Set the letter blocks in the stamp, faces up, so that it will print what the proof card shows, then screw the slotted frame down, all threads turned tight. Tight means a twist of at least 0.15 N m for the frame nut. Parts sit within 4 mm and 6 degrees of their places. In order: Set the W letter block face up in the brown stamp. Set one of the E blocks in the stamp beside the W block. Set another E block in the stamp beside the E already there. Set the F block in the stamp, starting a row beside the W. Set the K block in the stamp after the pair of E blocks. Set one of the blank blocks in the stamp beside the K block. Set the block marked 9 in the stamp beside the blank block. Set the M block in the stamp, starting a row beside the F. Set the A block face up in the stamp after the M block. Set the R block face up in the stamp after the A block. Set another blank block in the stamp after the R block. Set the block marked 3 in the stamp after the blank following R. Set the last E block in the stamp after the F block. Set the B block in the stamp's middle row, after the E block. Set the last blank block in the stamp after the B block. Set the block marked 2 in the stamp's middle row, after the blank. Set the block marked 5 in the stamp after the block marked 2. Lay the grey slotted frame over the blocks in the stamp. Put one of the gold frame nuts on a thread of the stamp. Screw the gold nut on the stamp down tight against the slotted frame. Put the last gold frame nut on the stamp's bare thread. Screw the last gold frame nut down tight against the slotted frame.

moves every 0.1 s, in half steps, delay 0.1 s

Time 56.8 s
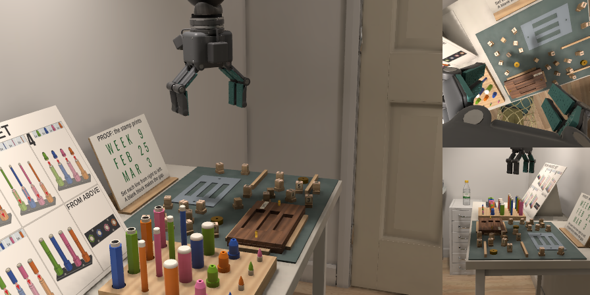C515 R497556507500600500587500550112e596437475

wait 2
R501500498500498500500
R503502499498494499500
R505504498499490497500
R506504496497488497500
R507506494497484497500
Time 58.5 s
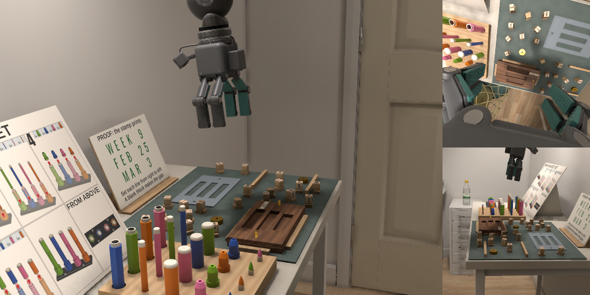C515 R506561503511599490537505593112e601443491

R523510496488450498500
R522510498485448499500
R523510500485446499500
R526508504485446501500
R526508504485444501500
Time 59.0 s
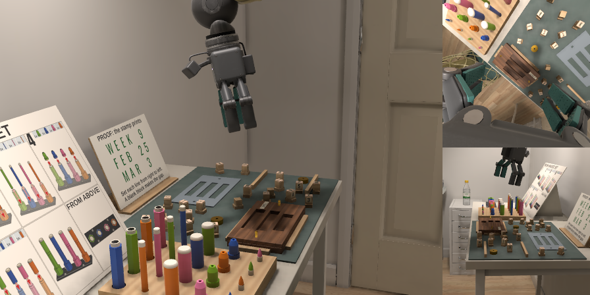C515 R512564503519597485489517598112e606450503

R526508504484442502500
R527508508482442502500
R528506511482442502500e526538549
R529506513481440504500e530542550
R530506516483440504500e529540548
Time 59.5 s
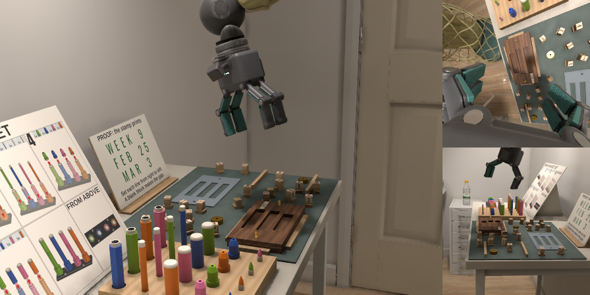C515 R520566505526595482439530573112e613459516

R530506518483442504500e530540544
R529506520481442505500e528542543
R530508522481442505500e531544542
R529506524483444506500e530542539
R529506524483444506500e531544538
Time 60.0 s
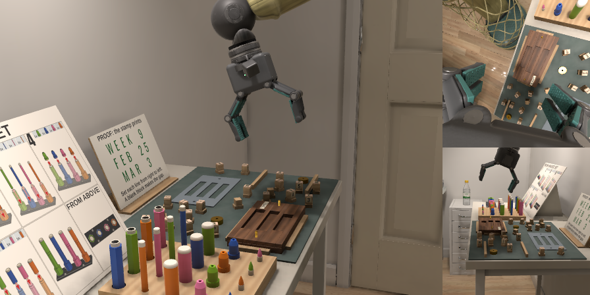C515 R528568511531593482409534523112e622470528

R531506525483446504500e531544536
R530508527483446504500e530544533
R530508529483448504500e531544531
R531506531483450504500e533544530
R531506531485452505500e533540526
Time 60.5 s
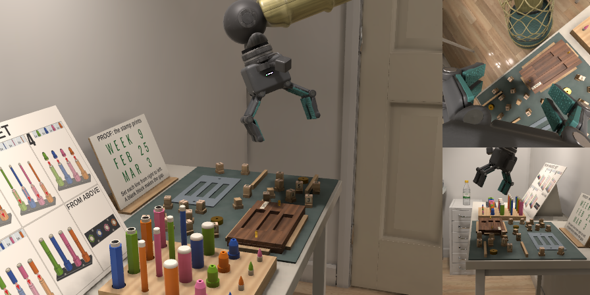C515 R537570518535592484409529469112e631482538

R529506530485456505500e536538524
R530508529486458503500e532540523
R530508529486458503500e531538520
R530508529486460503500e530534518
R528506528489462502500e528534517
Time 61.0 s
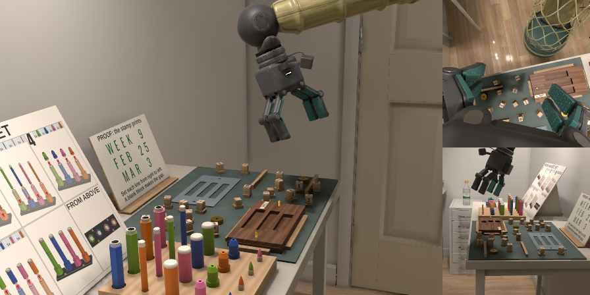C515 R545572527537592486430518431112e640493545

R526506527489466502500e526536516
R525506525489468502500e527528513
R525506525490470503500e525530512
R524504522493474502500e520528510
R522504521492476499500e521522508
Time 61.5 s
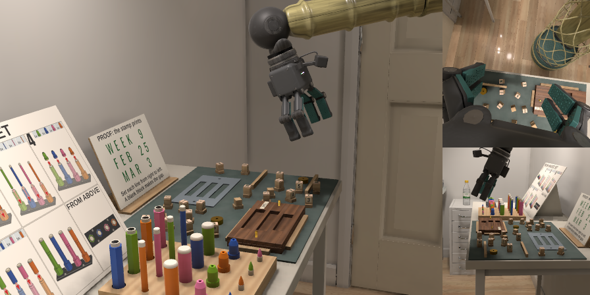C515 R552573534539591488454508411112e648502549

R521504519492478499500e519520507
R518504515494482500500e517518506
R516504513496484500500e513516505
R513504511496486500500e516514504
R509502510496490500500e512508502
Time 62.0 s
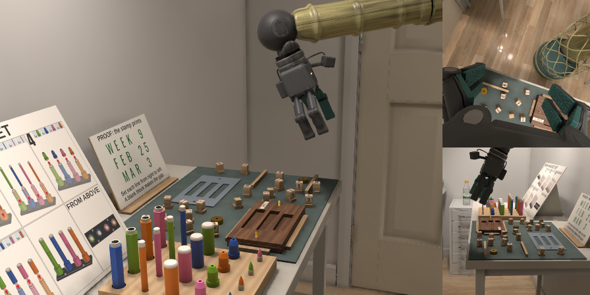C515 R557575539541591490472502404112e653508551

R508500507497492501500e506508502
R505500504498494499500
hold
R500500500
hold
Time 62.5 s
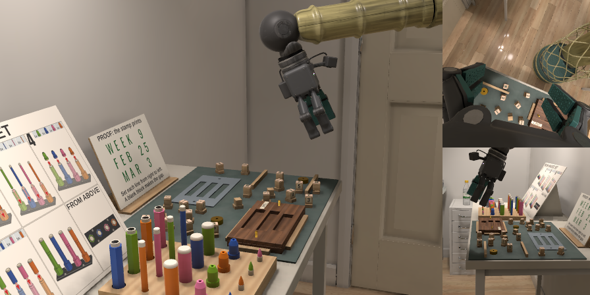C515 R559575541541591490477500403112e654510552

hold
hold
R501520503500500500460e501490498
R502544507500500500460e497486497
R502572516500500500460e493510502
R503590520500500500460e495538507
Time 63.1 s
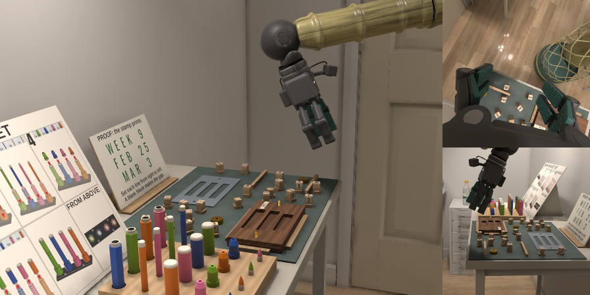C515 R559581542541590490477500403081e654508551

R504580517500500500460e495540507
R503556510502500501467e500528504
R500528504
R500512500
R498502499
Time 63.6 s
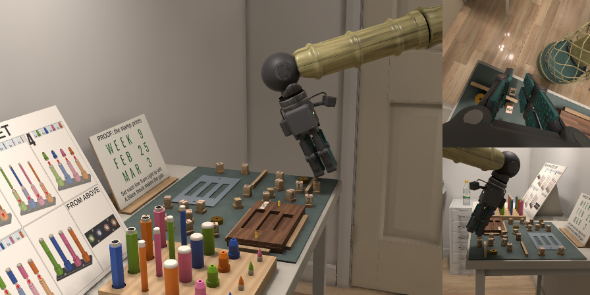C515 R560597545542590490477500403024e653516552

R498502499
hold
hold
hold
R501520498500498500500
R500540496
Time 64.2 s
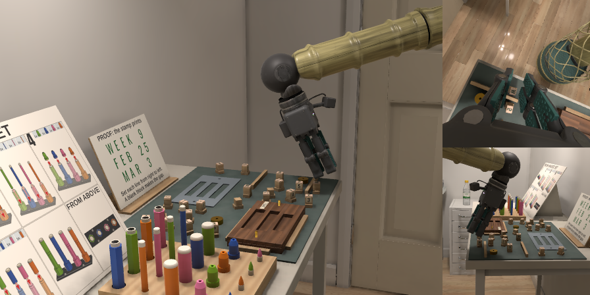C515 R560598545541591490477500403024e652516552

R499536497
R500518500500500500488
hold
hold
R498500499
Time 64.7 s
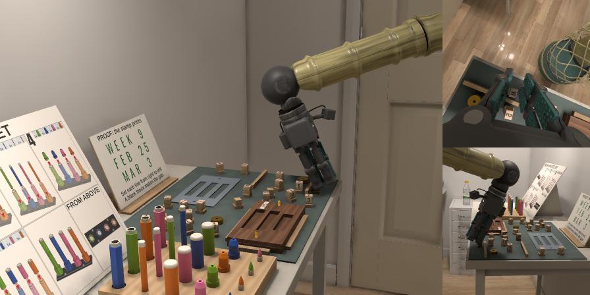C515 R560605545542590491478500403024e651519553

hold
hold
hold
R500498500
R500494500e508504501
R500478500
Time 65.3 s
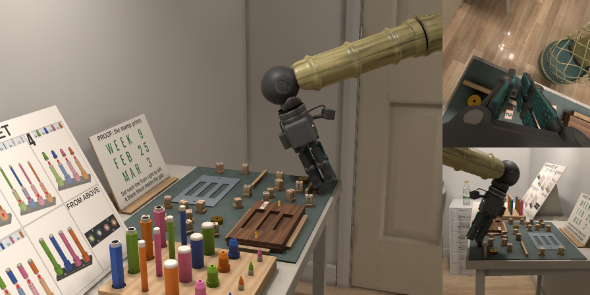C515 R560604545541591491478500403014e651519553

R499460497
R490444487500512500500
R480442475500526500500e497480497
R466456461500546500500e488492498
R453474450500562500500e482498497
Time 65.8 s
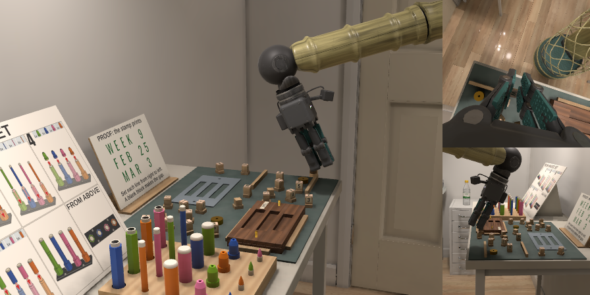C515 R557592541539591485464500407014e652514552

R442488439500574500500e477502498
R436496432498582499500e485504499
R432500431498586499500e485504499
R430502432499586502500e494504500
R429502434499586502500e498496499
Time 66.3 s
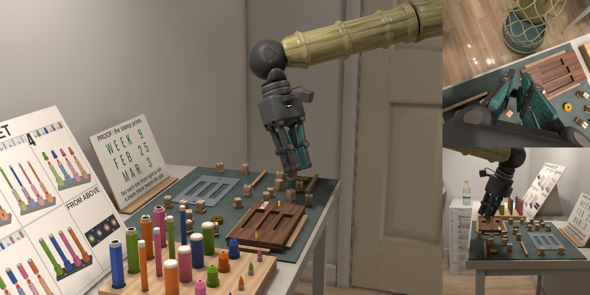C515 R540590524520591463411501454014e646514551

R431500435499586502500e499486497
R435498441499580502500e495482496
R442502450499570502500e493480495
R456510464499554502500e493482495
R471518476499536502500e493494497
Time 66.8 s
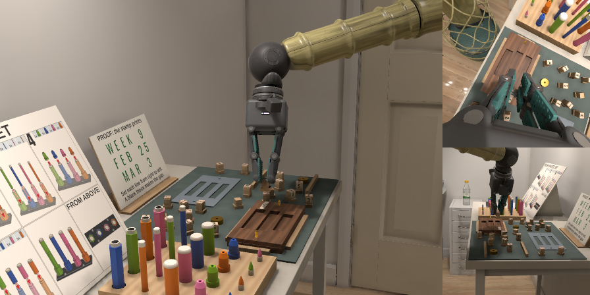C515 R523590508490591459403500524014e644510550

R485518488499520502500
R495512496
hold
R500502500
hold
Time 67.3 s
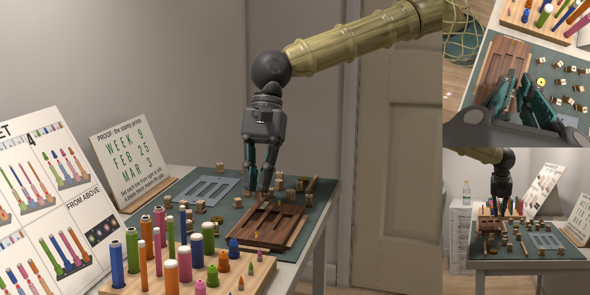C515 R520594506484590460407500536014e643510550

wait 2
R501518498503498499500
R501532498
R501532498
R501522498
R500512500
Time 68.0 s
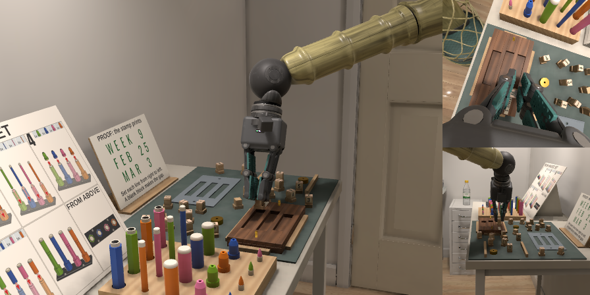C515 R520599506485591461406500535014e642511550

R500508500
R500506500
R500506500
Re499510502
hold
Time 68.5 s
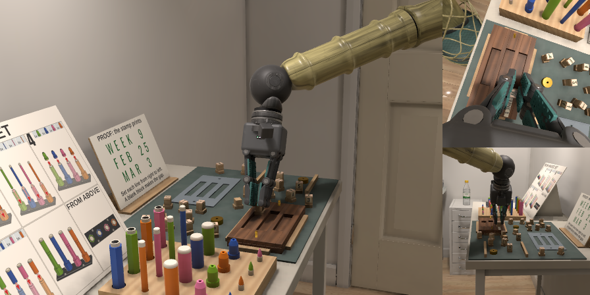C515 R520602506485591461406500535014e641512550

hold
hold
R501500498500500500503
hold
R500500500
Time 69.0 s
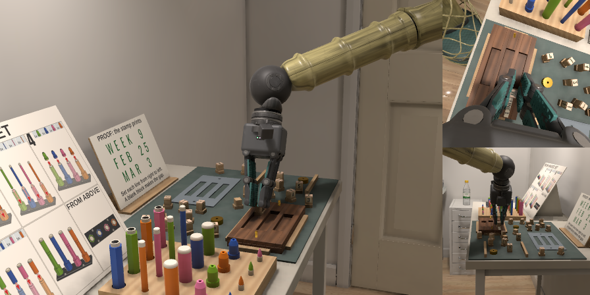C515 R520602506485591461406500535017e641514550

hold
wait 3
R500476500
R501454503500498500507
R507452516500488500500
R514466535500476500500
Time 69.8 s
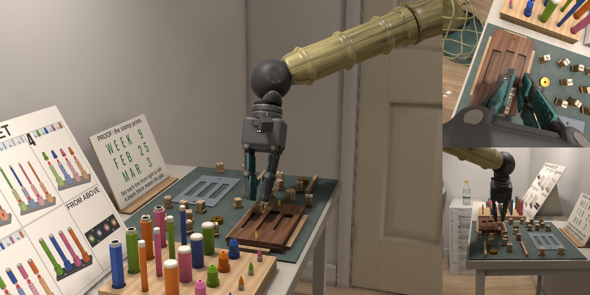C515 R520597506485591461406500535017e642511550

R525484563500460500500e509522505
R536496585500444500500e506532507
R543502600498432499500e496534505
R544500609498426499500e487524501
R544502609501428498500e481516499
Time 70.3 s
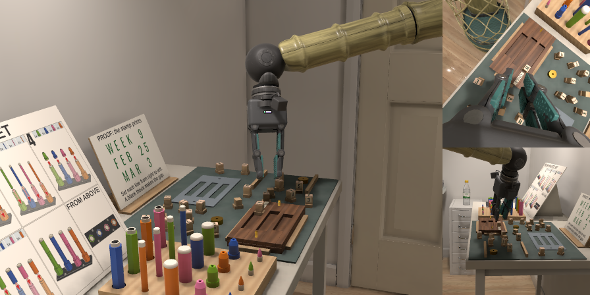C515 R528592525502591458400499493024e644515551

R538504596501436498500e477510498
R528520573501450498500e482512497
R519534550503466499500e487520499
R510528525503482499500e494516500
R503514508e494506500
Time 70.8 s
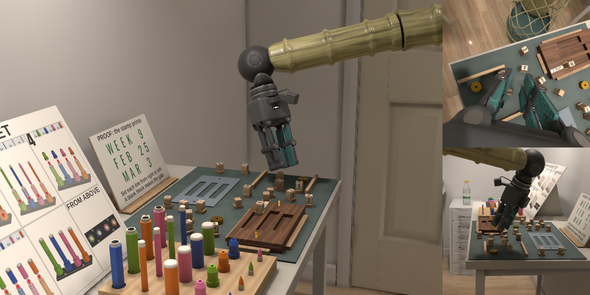C515 R537596548523590464417499444024e640520551

R500506500e498498499
hold
R498502499
hold
hold
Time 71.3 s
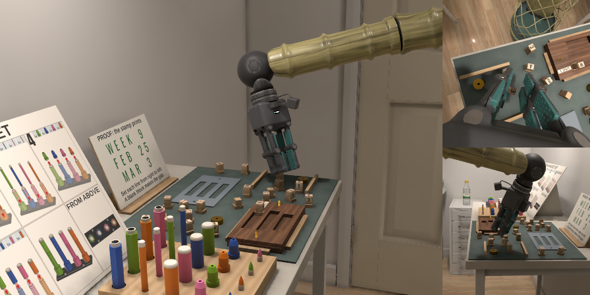C515 R538598549525591466419500442024e640521551

hold
R499520497
R500538496500502500500
R499536497
R500518500500500500488
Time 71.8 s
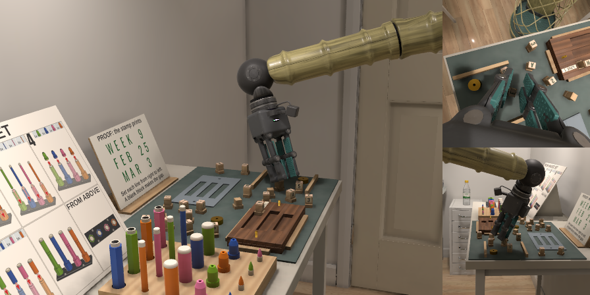C515 R538603548525590465418500442024e639523551

hold
hold
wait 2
R500498500
R500492500
R500478500
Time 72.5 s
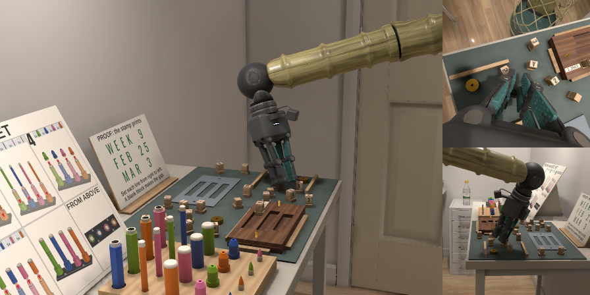C515 R538605549525590465418500442014e639524551

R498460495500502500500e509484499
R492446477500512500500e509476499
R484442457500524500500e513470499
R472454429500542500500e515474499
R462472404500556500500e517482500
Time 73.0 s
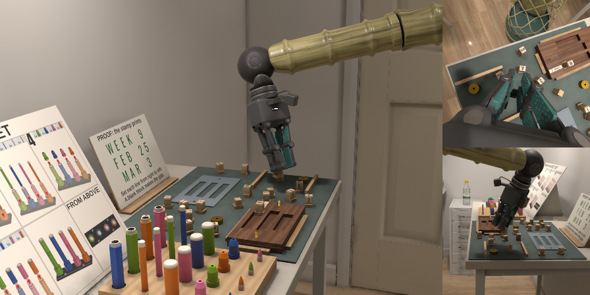C515 R536594544521591464413500450014e641518551

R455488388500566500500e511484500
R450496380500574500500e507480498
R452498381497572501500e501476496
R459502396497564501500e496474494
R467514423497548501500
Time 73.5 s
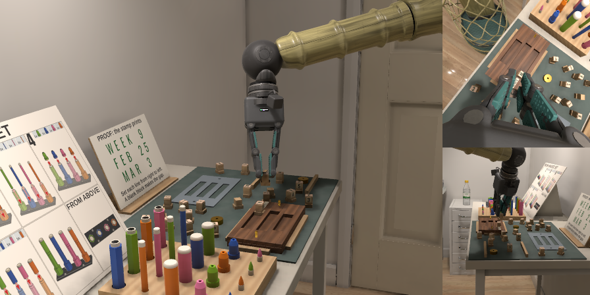C515 R524590514497591459400500509014e642512550

R479524449499532502500
R489522474499518502500
R495512490
hold
R500502500
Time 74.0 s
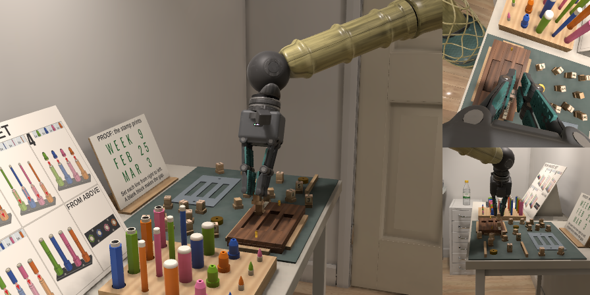C515 R519594502485591461406500535014e640509549

hold
R500502500
hold
hold
hold
R500512500
